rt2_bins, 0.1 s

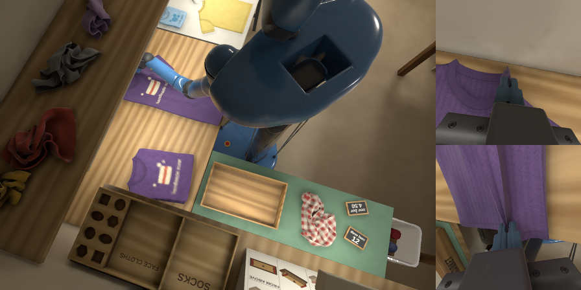R 238 93 55, -27 46 -85, 52 -67 -53, 5. L 692 482 79, 55 44 -71, 62 -78 0, 4. Base. Camera -325 513 1398, 22 -15 -96, -56 -83 0

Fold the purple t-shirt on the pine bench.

0 125 131 132 135 133 128 249 124 133 134 128 128 128 246 128 128 128
